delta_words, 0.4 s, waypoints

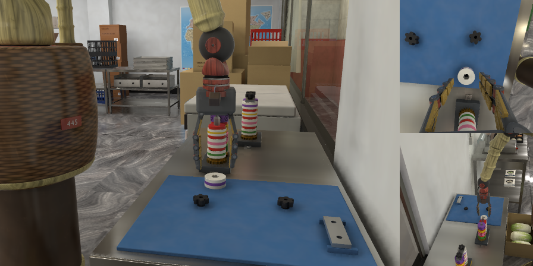R 38 285 849, 0 100 1, -100 0 4, 68. Base. Camera 361, 0 25 97, 100 0 0

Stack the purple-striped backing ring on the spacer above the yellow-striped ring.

R down 34 tipaway 0 B500500500
